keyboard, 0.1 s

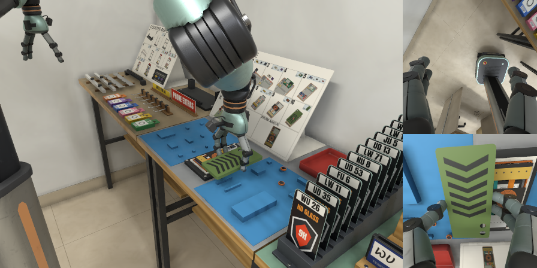R 84 443 703, 0 100 0, -55 0 83, 73, tips 0 -47 146, 12 43 145, -12 43 144. L -585 255 1109, 0 100 0, 96 0 -29, 126, tips 0 75 145, 12 -74 147, -12 -74 147. Base. Camera 1283, 0 46 89, 100 0 0

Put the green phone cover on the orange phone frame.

R> a6 f1 w17 x15
